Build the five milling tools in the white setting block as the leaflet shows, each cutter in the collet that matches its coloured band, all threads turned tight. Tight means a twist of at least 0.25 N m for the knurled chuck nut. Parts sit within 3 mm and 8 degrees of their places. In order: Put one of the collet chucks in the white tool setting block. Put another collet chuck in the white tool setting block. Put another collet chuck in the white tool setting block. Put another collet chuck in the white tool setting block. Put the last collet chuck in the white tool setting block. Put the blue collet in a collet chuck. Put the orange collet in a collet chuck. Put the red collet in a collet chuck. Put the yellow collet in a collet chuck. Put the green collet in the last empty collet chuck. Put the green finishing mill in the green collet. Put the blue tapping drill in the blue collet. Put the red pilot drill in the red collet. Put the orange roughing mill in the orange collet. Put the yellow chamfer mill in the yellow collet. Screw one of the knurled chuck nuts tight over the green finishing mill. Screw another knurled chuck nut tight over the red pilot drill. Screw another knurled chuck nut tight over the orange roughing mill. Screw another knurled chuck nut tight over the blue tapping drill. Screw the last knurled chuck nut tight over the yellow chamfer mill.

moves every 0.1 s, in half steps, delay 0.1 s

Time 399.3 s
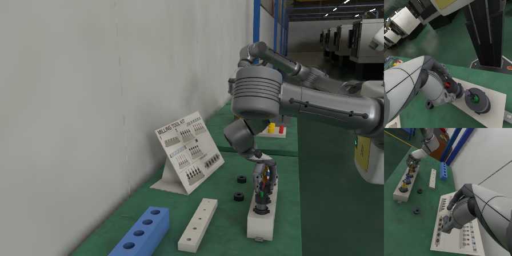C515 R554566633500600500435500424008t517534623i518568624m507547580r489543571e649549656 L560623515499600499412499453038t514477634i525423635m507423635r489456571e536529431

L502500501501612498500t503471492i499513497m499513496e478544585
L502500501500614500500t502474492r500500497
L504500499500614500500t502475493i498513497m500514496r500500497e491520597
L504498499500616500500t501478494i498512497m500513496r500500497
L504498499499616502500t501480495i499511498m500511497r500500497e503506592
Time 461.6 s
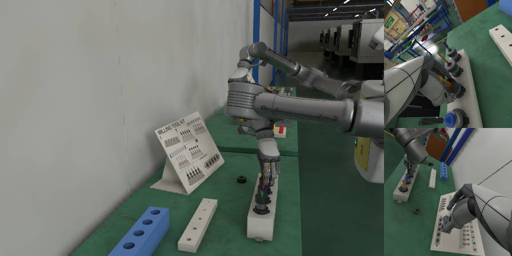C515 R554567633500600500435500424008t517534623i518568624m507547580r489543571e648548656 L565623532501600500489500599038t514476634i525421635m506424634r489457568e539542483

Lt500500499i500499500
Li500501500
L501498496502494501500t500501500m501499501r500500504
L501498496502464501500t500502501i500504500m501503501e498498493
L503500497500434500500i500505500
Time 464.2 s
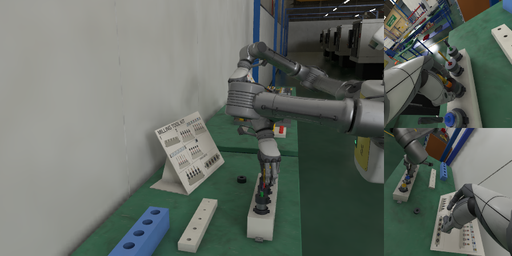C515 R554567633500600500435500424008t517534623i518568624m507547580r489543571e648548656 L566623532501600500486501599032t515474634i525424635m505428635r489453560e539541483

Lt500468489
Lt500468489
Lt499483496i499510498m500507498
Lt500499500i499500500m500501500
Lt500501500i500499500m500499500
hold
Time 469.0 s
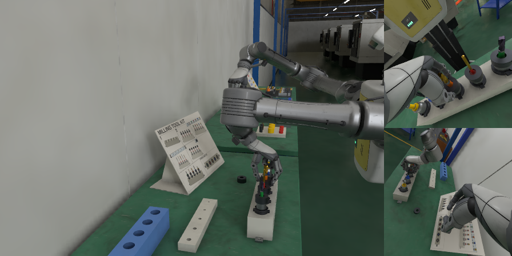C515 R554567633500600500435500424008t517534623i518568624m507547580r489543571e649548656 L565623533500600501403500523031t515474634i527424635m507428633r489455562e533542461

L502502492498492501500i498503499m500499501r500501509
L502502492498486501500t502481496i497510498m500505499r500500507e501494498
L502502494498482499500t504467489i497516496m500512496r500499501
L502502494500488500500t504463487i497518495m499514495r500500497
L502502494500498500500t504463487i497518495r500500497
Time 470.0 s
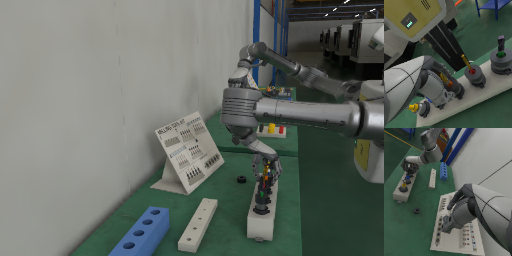C515 R554567633500600500435500424008t517534623i518568624m507547580r489543571e649548656 L566623533500600501404500529031t515473634i527424635m505429634r489455562e533543463

L502502492498534501500t503465487r500499498
L502504492498524501500t503465487
Lt503465487r499499499
Lt503466487
Lt503466487
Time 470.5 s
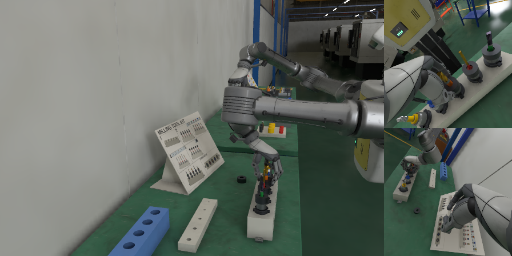C515 R554567633500600500435500424008t517534623i518568624m507547580r489543571e648548656 L566623533500600500410500543030t515472634i526423636m505430634r489454560e534542467

Lt502466487
Lt502466487i497520494
L501498496500500500500t502466487
Lt502466487
Lt502466488
Lt502466488
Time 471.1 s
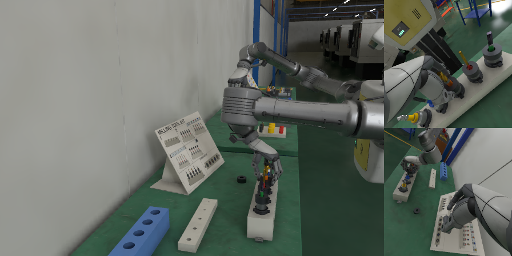C515 R554567633500600500435500424008t517534623i518568624m507547580r489543571e648548656 L566623533500600500409500542030t515472634i526423636m505430634r488454560e534542467

L502498499500500500500t501466488
Lt501466488
Lt501466488
Lt501466488
L503498497500500500500t501466487
Lt501466487
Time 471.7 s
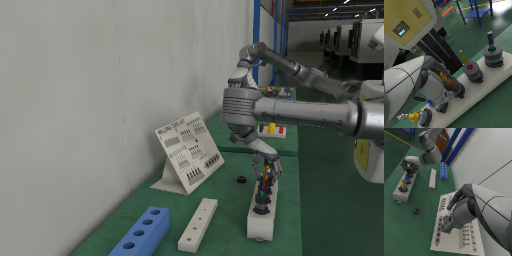C515 R554567633500600500435500424008t517534623i518568624m507547580r489543571e649548656 L566623533501600500409500541030t515472634i526423636m505430634r488454560e534542467

Lt500466487
Lt500466487
Lt500466487
Lt500481495i499512498m501507498
Lt500498500i500501500m500501500
Lt500501500i500499500m500499500
hold
Lt500500499i500499500m500499500
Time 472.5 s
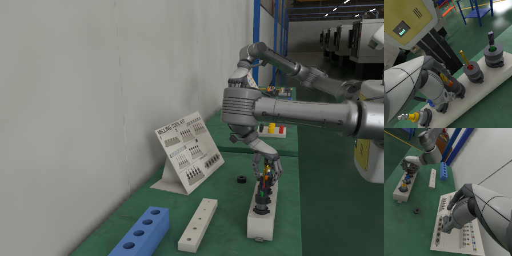C515 R554567633500600500435500424008t517534623i518568624m507547580r489543571e649548656 L566623533501600500409501541034t514475634i526422636m505428634r488454560e534542467

Li500498500m500499500
Lt500502499i500495500m500495500
Lt499505500i499494500m501490500r500502505
Lt499505500i499497500m501490501r500501506
L501498498t500503501i499500500m501495501r500500507
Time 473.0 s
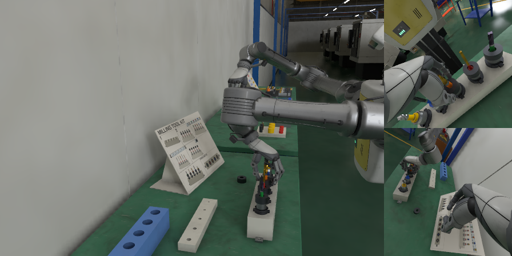C515 R554567633500600500435500424008t517534623i518568624m507547580r489543571e649548656 L566623533501600500409501541046t514480634i526416636m506419635r489455564e534542467

Lt500500501i500502499r501501506
Lt500499500i500502500
Lr501502503
Lt500499500
Lr500500501
L501500496500502500500t500497500i500504500m500503500
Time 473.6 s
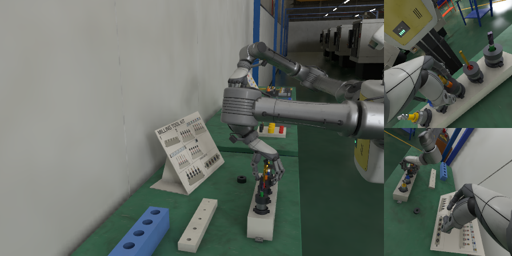C515 R554567633500600500435500424008t517534623i518568624m507547580r489543571e649548656 L566623533501600500409501541046t514480634i525418636m506418635r490457571e534542467

L500500492499506502500t501494500i500507500m500507500
L501500490499508502500t501491500i500510500m500510500
Lt502490500i500506500m500505500
L502500494500506500500t500501500i500501500m500505500
L501502496500512500500t501487497i499507498m500505498r500500499
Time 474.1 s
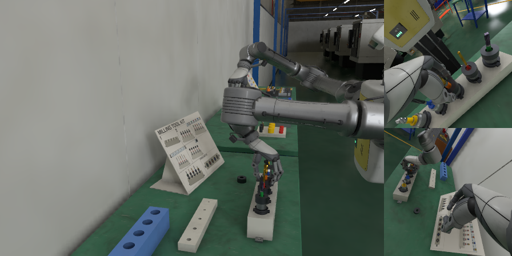C515 R554567633500600500435500424008t517534623i518568624m507547580r489543571e649548656 L566623532500600500411500546036t514477635i526425636m506426636r490456571e534542467

L501502496500520500500t503474492i498514496m500511495r500500497
L501502496500528500500t504462486i498520494m500516493
L501500496499532502500t504463487m500515494r500500497e507498529
L501500496499536502500t504463487i498520494m500515494r500500497
L502500494500530500500t504464487r500500497
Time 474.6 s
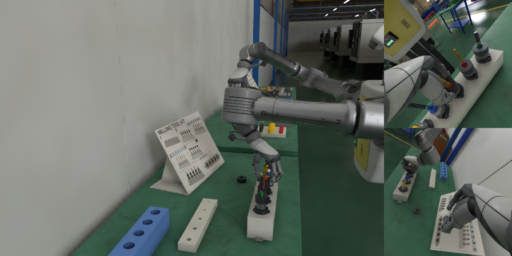C515 R554567633500600500435500424008t517534623i518568624m507547580r489543571e648548656 L566623532500600500425500566032t514475634i526425636m506427635r490456567e535543473

L502500494500518500500t504464487i497521494r500500497
Lt504464487r500499497
Lt503464487r500499497
Lt503464487r500499497
Lt503464487
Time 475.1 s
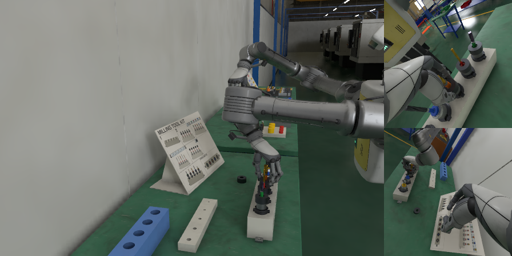C515 R554567633500600500435500424008t517534623i518568624m507547580r489543571e648548656 L566623532500600500429500570032t514475634i525425636m505428635r490455562e535543474

Lt503464487i498521493r499499498
L501498496500500500500t503464487
Lt503464487r500498499
Lt503464487
Lt503464487r500499500
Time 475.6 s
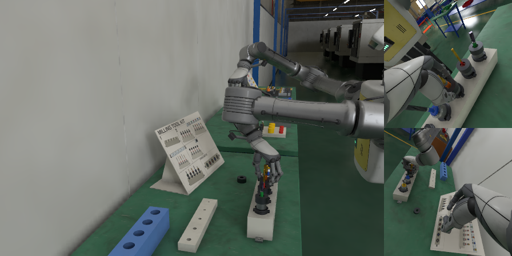C515 R554567633500600500435500424008t517534623i518568624m507547580r489543571e648548656 L566623532500600500428500569032t514475634i526425636m505427635r489453560e535543474

Lt501476493i498514496m501510496
Lt500494499i500503499m500502499
Lt500501500i500499500m500499500r500501500
hold
Lt500500499i500499500m500499500
Lt500500499i500499500
Lt500502500i500496500m500497500
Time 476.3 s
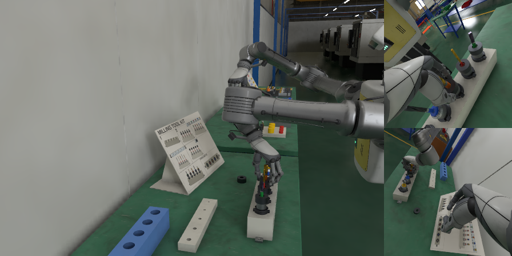C515 R554567633500600500435500424008t517534623i518568624m507547580r489543571e648548656 L565623532500600500429500570038t514478634i526423636m505425635r489454560e535543474

Lt499504500i500495500m501493500r500501504
Lm502492500r500501506
Lt500501500m501496500r500501506
Lr500501506
Lm500501500r500501505
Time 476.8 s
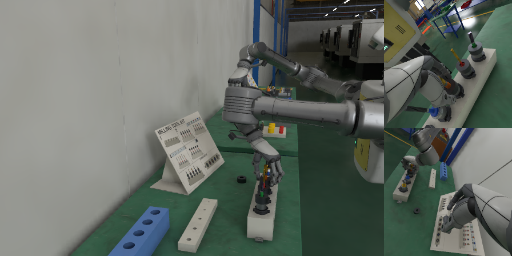C515 R554567633500600500435500424008t517534623i518568624m507547580r489543571e648548656 L565623532500600500429500570047t513481634i526418636m506418635r489456567e535543474

Lt500499500
hold
Lr500500501
L503492497
L503474497500504500500
L501452496
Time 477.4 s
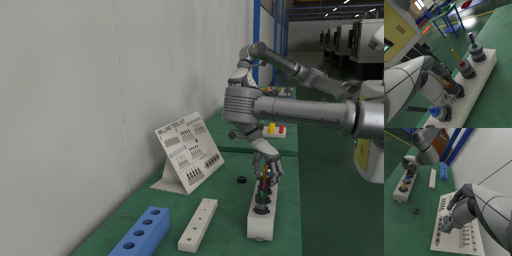C515 R554567633500600500435500424008t517534623i518568624m507547580r489543571e648548656 L566621532500600500430500571046t514480634i526418636m507419635r489456571e536542474

L501436496
L501430496t500502500i500498499m500498500e506454493
L501428498500492500500
L499430502500484500500i500498500m500498500
L491434510500474500500t499504500i500497500m500496500
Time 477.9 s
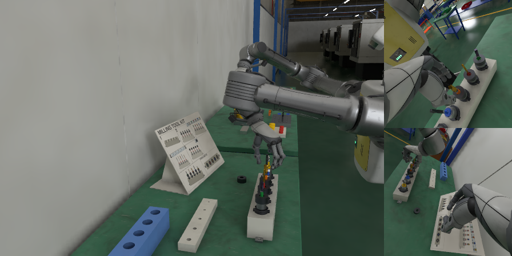C515 R554567633500600500435500424008t517534623i518568624m507547580r489543571e648549656 L565604532499600500426500567049t513482634i526416635m507417635r489456571e537531471

L480446520500466500500t500503500m500497500e505472495
L467468533500462500500i500498500e504488507
L458492541500462500500t500501500m500499500e502506515
L455512544500462500500e501520521
L457524545502462501500e498528522
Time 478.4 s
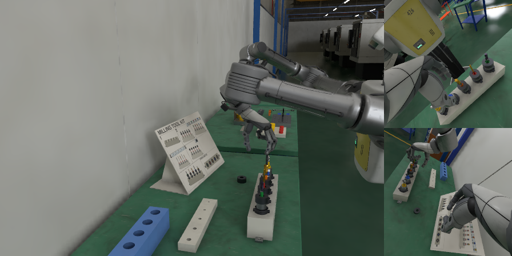C515 R554567633500600500435500424008t517534623i518568624m507547580r489543571e648549656 L556597542500600499408500540055t513485634i526414635m507413635r489456571e538528472

L460530543502462501500e499530520
L463534540502462501500e500528525
L467536541501464502500
L470538546501462502500
L475540549501462502500
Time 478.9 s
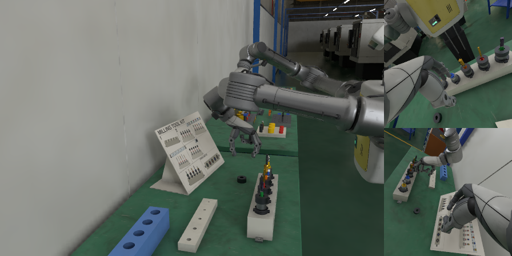C515 R554567633500600500435500424008t517534623i518568624m507547580r489543571e649548656 L546606554500600499400500506055t513485634i526414635m507413635r489456571e538535478

L479542548502462501500
L487540550502462501500e506530533
L493540552501462502500e508528533
L499540553501462502500e510524532
L505540553501462502500e508528531
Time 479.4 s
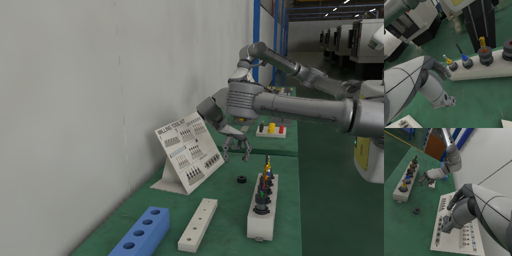C515 R554567633500600500435500424008t517534623i518568624m507547580r489543571e649549656 L543617568500600498404500471055t513485634i526414635m507413635r489456571e539542485

L509538554503462503500e508522531
L515538553504462501500e511516528
L521538553502462501500
L526536552502462501500
L528536551501464502500
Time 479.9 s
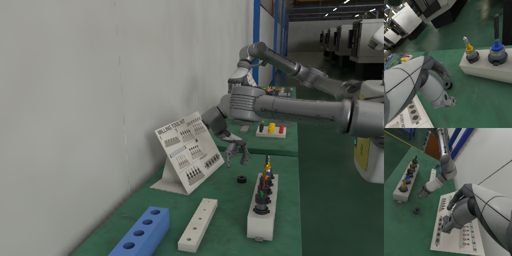C515 R554567633500600500435500424008t517534623i518568624m507547580r489543571e649548656 L546627583501600499420500440055t513485634i526414635m507413635r489456571e542546492

L526538550501464502500
L526540550502462501500e522506541
L525542548504462501500e526498542
L522546543503462503500e526502542
L520548536501464502500e525512540
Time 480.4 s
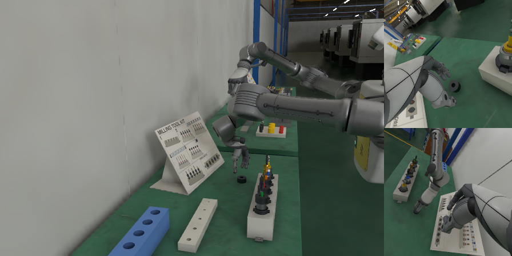C515 R554567633500600500435500424008t517534623i518568624m507547580r489543571e648548656 L551639597500600499445499416055t513485634i526414635m507413635r489456571e548546502

L515542522502474501500e518520527
L510532509502484501500e511520515
L506516500501492502500
hold
hold
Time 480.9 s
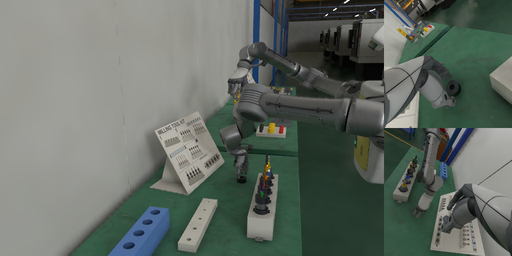C515 R554567633500600500435500424008t517534623i518568624m507547580r489543571e648549656 L553646600500600499458499409055t513485634i526414635m507413635r489456571e551547506

hold
hold
L503512497
L505522497
L505524497
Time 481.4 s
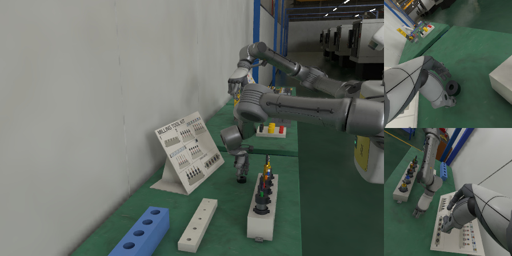C515 R554567633500600500435500424008t517534623i518568624m507547580r489543571e648549656 L554648600500600499458499409055t513485634i526414635m507413635r489456571e551549506

L502520499
L502510499
L503502497
hold
Lt500498500i500502500m500501500
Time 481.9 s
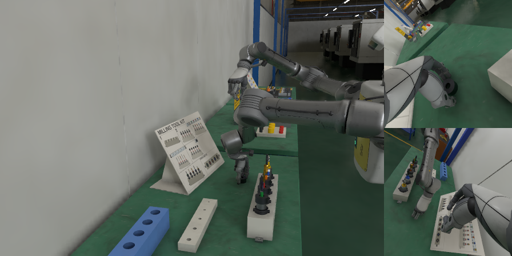C515 R554567633500600500435500424008t517534623i518568624m507547580r489543571e648549656 L554651600500600499458499409055t513485634i526414635m507413635r489456571e551551507

Lt501495500i500505500m500505500
Lt501491500i500508500m500508500
Lt502489500i500510500m500511500
Lt499500500i500501500m500501500
Lt500495499i499502499m500502499r500500499
Lt501488497i499505499m500504498r500500497
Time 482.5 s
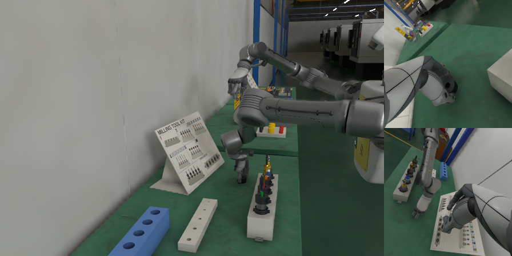C515 R554567633500600500435500424008t517534623i518568624m507547580r489543571e648549656 L554651600500600499458499409040t514477634i526421635m507421635r489456571e551551507

Lt502478495i499512498m500511497
Lt501481495r500500497
Lt501481496r500500497
L502494499t501481496m500509498r500500497
L502482499t501481495i498510498r500500497
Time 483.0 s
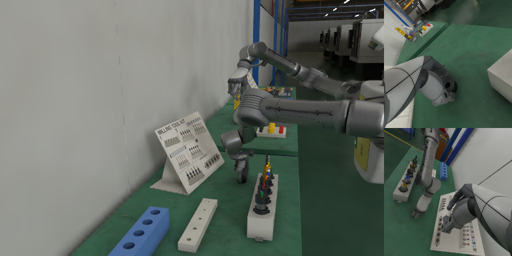C515 R554567633500600500435500424008t517534623i518568624m507547580r489543571e648549656 L554651600500600499458499409034t515474634i526424635m507423635r489456566e551551507

L501464496500502500500t501481495r500499497
L503438490500508500500t501481495r500499497
L506416483500516500500t501481495r500499497e486462474
L512402468500520500500t501481495e482448466
L516400453501520498500t501481495r500499498e479442455
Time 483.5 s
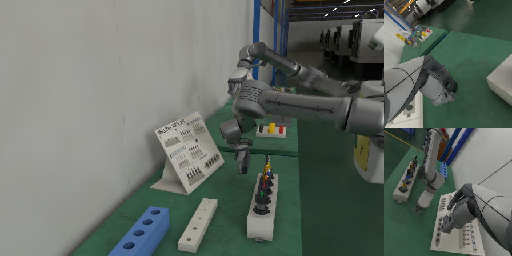C515 R554567633500600500435500424008t517534623i518568624m507547580r489543571e648548656 L555635597500600499449499414034t515473634i526424635m507423635r489455562e548540501

L523406436501520498500t501481495
L526416422500522500500t501481495r500499499
L528424414498522499500t501481495
L529428412499522498500t501481495e483454430
L529430411499522498500t501481495e486458426
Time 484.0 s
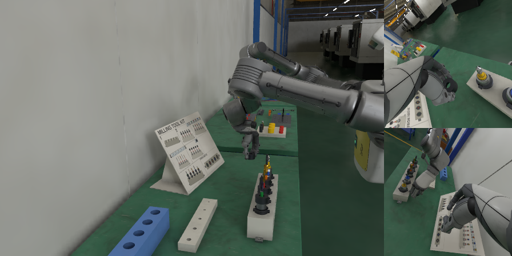C515 R554567633500600500435500424008t517534623i518568624m507547580r489543571e649548656 L561613578499600500434500425034t515473634i526424635m507423635r489454560e542523482

L531430411498522499500t501481495e489462425
L532430409498520499500t501481495e491468423
L529434411499520498500t501481495e494472426
L525448420499518498500t501481495
L521466433498516499500t501481495
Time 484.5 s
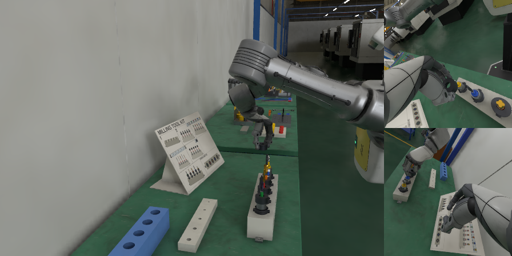C515 R554567633500600500435500424008t517534623i518568624m507547580r489543571e649548656 L568597556499600501422500438034t515473634i526424635m507423635r489454560e541513462

L516496453498512499500t501481495
L511522474499508498500t501481495
L505536487t501481495m500510497
L502532494t501481495e495516513
L503518497t501481495e498508514
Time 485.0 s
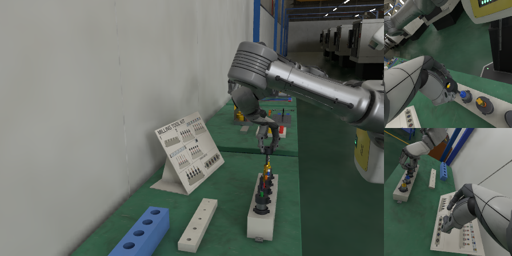C515 R554567633500600500435500424008t517534623i518568624m507547580r489543571e648549656 L570601549500600500418500443034t515473634i526424635m507423635r489454560e539515458

Lt501481495e498506508
Lt501481495
L501498496t501481495
Lt501481495
Lt501481495
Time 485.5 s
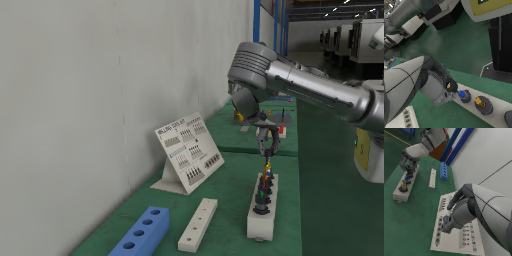C515 R554567633500600500435500424008t517534623i518568624m507547580r489543571e649548656 L570602549500600500418500443034t515473634i526424635m507423635r489454560e539516459

L501500496t501481495
L501512496t501481495
L501526496t501481495
L501538496t501481495
L501542496t501481495
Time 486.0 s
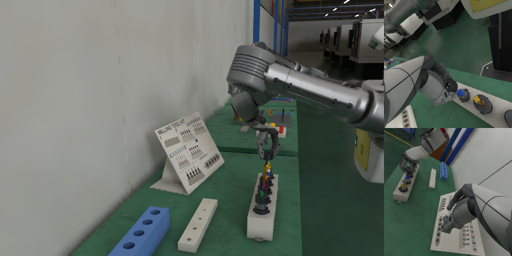C515 R554567633500600500435500424008t517534623i518568624m507547580r489543571e649548656 L570607549500600500418500443034t515473634i526424635m507423635r489454560e538519460

L501546498t501481495e494524515
L502544499t501481495
L503540497t501481495
L501536496t501481495
L501530496t501481495
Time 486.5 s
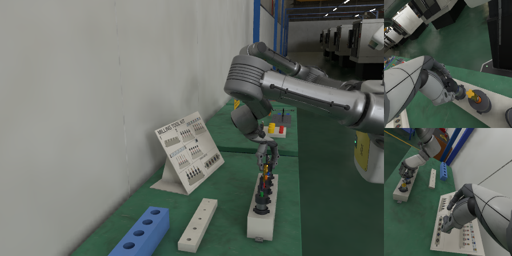C515 R554567633500600500435500424008t517534623i518568624m507547580r489543571e649548656 L570619549500600500418500443034t515473634i526424635m507423635r489454560e537525463

L503520497t501481495
L503508497t501481495
Lt501481495
Lt501481495
Lt501481495
L501496498499508502500t500483496i499510498m499509497
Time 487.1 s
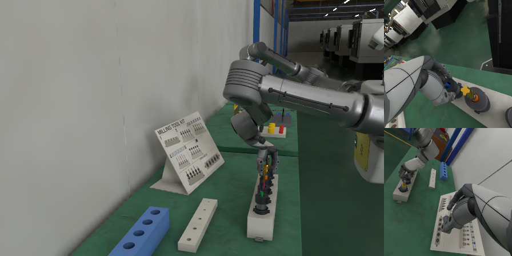C515 R554567633500600500435500424008t517534623i518568624m507547580r489543571e649548656 L570622549500600500418500443034t515474634i526424635m507423635r489454560e536527463

L501498498499546502500t500486496i499508498m499508497e492548523
L501498498500586500500t500488497m500507498e492574546
L501498498500608500500t500489497i499507498m500506498
L502496499500614500500t500488498e514554588
L503496497498614499500t500487497m500507498
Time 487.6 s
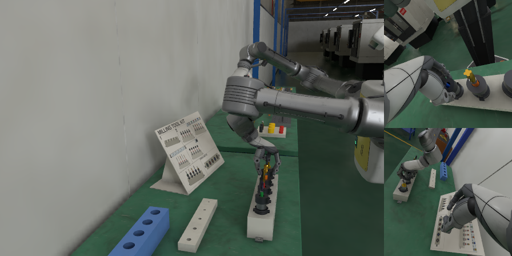C515 R554567633500600500435500424008t517534623i518568624m507547580r489543571e648549656 L570622549500600501400500501035t515474634i526423635m506423635r489454560e536540475

L503496497498614501500t500485497i499509499m500508498e531522595
L503496497499614502500t500485496i499509498e535508588
L503498497499614502500t500488497i499507499m500507498
L501498496498614501500t500496499i500502499m500502499e534502567
L501496496498604501500t500499500i500499500m500499500
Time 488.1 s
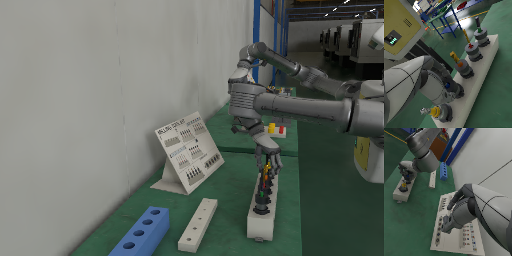C515 R554567633500600500435500424008t517534623i518568624m507547580r489543571e648548656 L570623549500600501449499586035t514475634i526425635m506424635r489454560e544543495

L502500499499552502500t500499500i500498500m500498500
L504504499499492502500t500499500i500498500
L503504497499440502500t500501500i500498500m500499500e493504488
L501500496500410500500t500502500i500498500m500498500
L501498498500398500500e474504448
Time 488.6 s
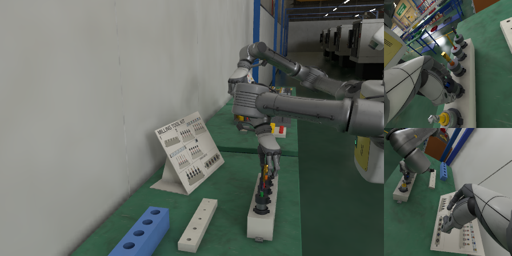C515 R554567633500600500435500424008t517534623i518568624m507547580r489543571e648549655 L570623549499600500455500589039t514477634i526422635m506422635r489454560e543544494

L501498496500394500500i500499500m500499500
L503498497500394500500t500501500r500501504e471492428
L503496497502394499500r500501506
L501496498502394499500m501500500r500501506e476476417
L501498496502394499500t500498500i500501500m501501500r500502508
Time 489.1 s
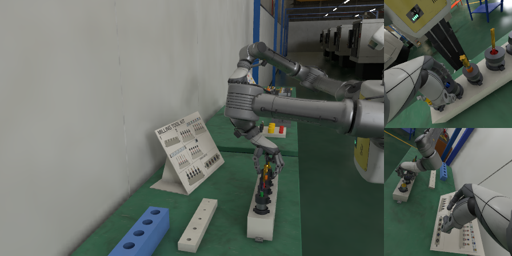C515 R554567633500600500435500424008t517534623i518568624m507547580r489543571e649548656 L570623550499600499401499515042t514478634i526420635m506420635r489455565e536540475

L501498496502394499500t501495500i500504500m501504500e491450430
L503498497502408499500t501496500
L503496497502482499500t500492499i499503500r501500500
L502496499502562499500t501481495i499508498m499508497r500500497e496556532
L500500500501604498500t503470491i498512497m499512496
